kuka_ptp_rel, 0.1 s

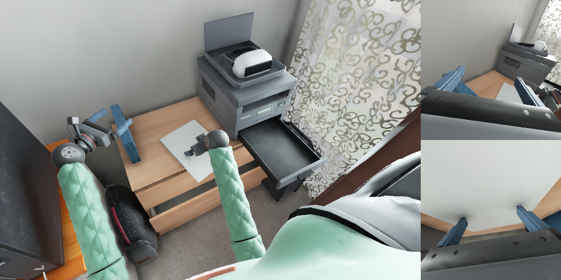R joints -3 -6 10 114 11 -74 155, 678 -259 28, 61 14 -78, -23 97 0, 109. L joints 9 -7 -2 107 60 -59 123, 787 13 245, 61 -79 -7, -79 -61 -2, 110. Torso joints 747. Camera 124 -35 801, 56 -30 -77, -46 -89 0

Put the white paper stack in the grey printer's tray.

R: PTP_REL {A1 0.09, A2 -0.12, A3 0.16, A4 0.01, A5 -0.13, A6 -0.36, A7 0.28}
R: GRIP(110.0)
